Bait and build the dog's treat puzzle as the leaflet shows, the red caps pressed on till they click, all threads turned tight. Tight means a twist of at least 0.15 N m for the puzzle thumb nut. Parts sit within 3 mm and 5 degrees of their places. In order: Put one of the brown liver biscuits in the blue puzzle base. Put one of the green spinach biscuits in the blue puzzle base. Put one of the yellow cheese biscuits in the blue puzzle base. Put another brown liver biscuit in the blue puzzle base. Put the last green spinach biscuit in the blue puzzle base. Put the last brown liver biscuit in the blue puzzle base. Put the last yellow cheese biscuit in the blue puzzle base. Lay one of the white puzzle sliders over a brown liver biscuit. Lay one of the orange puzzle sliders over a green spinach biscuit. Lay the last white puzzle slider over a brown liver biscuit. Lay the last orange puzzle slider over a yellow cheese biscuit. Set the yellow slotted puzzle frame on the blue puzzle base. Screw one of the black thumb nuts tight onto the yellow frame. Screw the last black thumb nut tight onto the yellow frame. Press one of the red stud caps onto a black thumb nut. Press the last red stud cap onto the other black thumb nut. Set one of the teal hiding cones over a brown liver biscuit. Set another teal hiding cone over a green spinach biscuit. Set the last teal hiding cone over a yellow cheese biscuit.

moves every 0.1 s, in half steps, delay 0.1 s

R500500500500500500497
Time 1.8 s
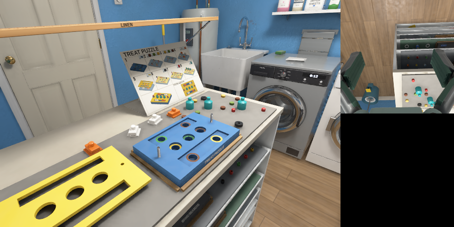C528 R672534384500600500429500429096e660483363

R484506504
R458514510500500500490
R427522519
R402528524500500500493
R390532526
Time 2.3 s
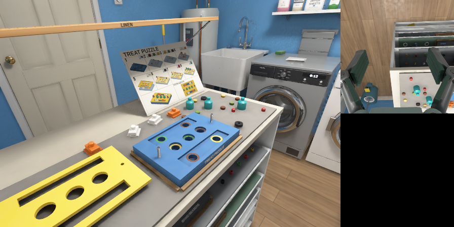C528 R664537386500600500430500429083e654485364

R384534526500500500492
R385536528
R385536528500500500493
R385536528
R382534527501500502493
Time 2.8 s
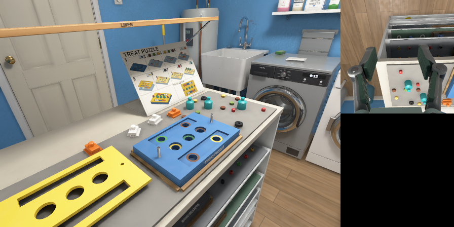C528 R637545392501600500429500429063e631492368

R383534529
R385536528501500502493
R385536528
R384534526500500500493
R382534527
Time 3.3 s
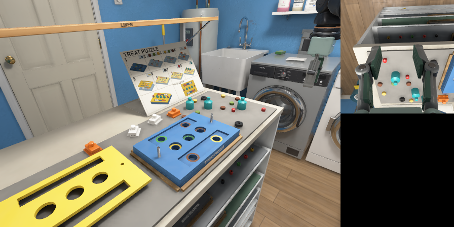C528 R610553398500600500429500429044e608499373

R382536527
R385536528
R385534528
R385534528
R383534529
